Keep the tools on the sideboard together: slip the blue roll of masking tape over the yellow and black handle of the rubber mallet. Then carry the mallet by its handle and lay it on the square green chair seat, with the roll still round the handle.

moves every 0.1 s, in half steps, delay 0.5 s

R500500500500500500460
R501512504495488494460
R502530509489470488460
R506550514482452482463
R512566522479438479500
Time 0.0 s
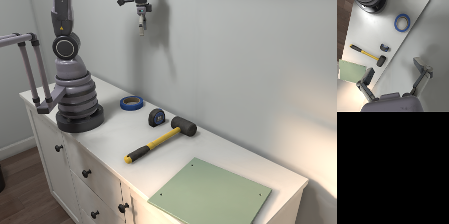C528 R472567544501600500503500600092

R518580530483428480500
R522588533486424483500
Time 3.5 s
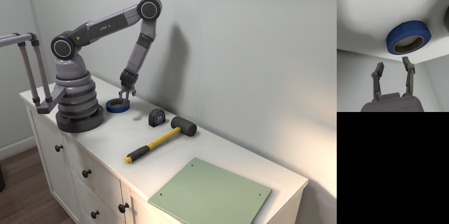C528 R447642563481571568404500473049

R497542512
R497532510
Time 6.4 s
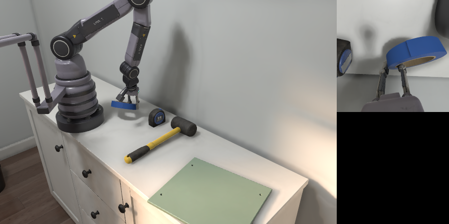C528 R457643536498596529404490526019

R489488409471580527500
R491488418473582528500
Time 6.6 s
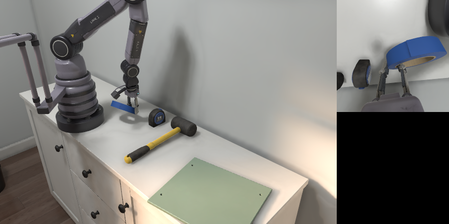C528 R457642522494599514418487557019

R492488429480584525500
R493488440489582524500
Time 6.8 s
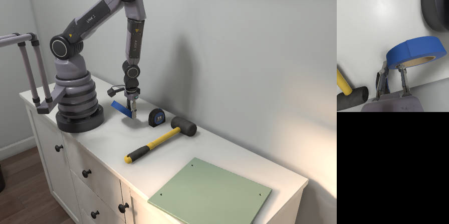C528 R456641513490599508434487574019

R494490450498582522500
R497492460505580520500
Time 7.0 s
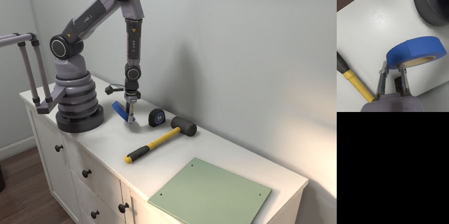C528 R455639501479598501466492594019

R501496467510578517500
R503500476514574515500
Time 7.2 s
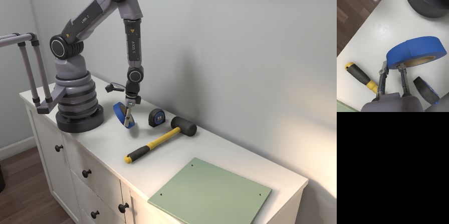C528 R454638495472596500488497599019

R503502482521572514500
R501506488525566514500
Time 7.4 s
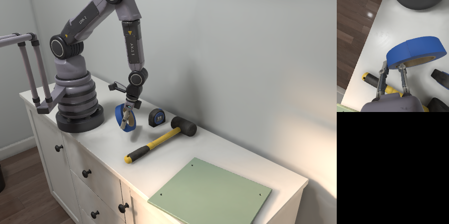C528 R453637487463593508526502597019

R503512490528560512500
R502514494526552510500
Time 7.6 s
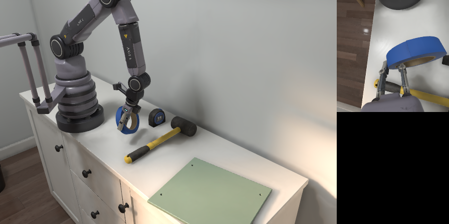C528 R452636483461590521553503585019

R501512496522542509500
R501508498512522503500
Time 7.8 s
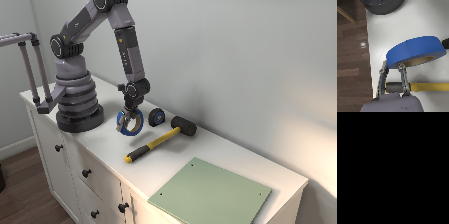C528 R453636481463587533569502572019

R500504500504508501500
hold
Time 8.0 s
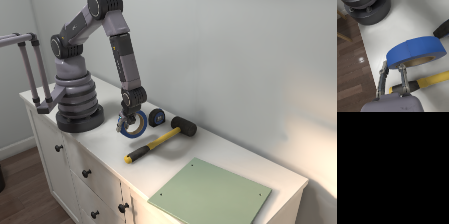C528 R453636480469581549585501553019

hold
R500510500
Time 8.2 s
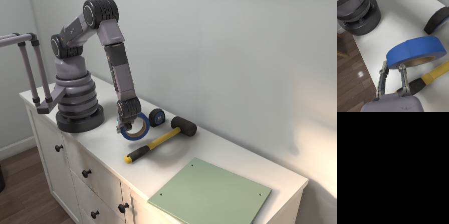C528 R453638479479573565595500532019

R500520500
R500522500
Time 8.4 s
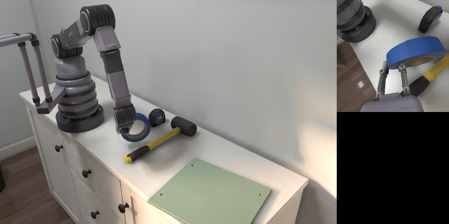C528 R453639479482571568597500526019

R500520500
R500516500
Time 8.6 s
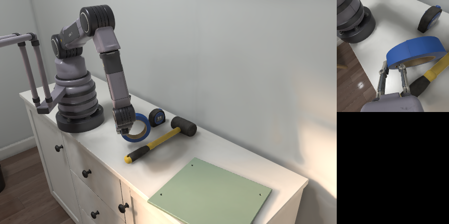C528 R453639479482571568597500525019

R500512500500500500530
hold
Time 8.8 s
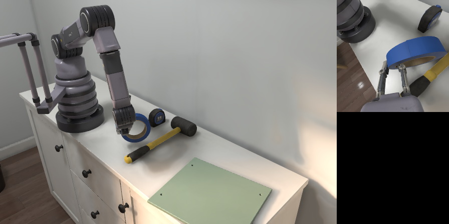C528 R453640479482571568597500525019

hold
hold
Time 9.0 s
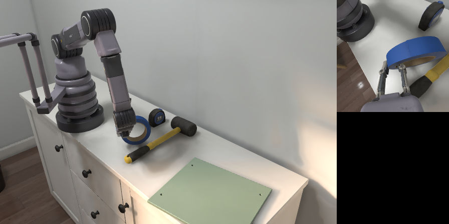C528 R453643479482571568597500525019

hold
hold
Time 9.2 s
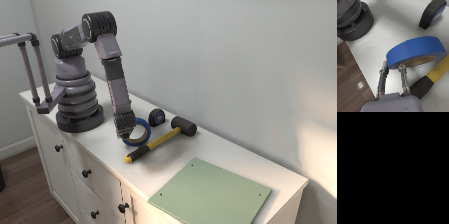C528 R453644479482571568597500525019

hold
hold
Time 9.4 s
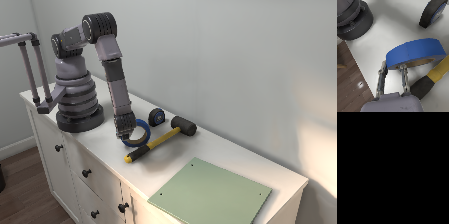C528 R453645479482571568597500525031

R506494481
R511486464500502500500
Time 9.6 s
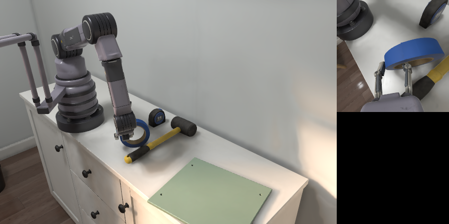C528 R453645479482571568597500525047

R513472456499510498500
R516458459493522496500
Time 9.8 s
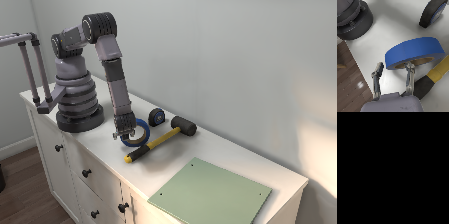C528 R453645479482571568597500525049

R530440475487540494500
R547430495481554492500
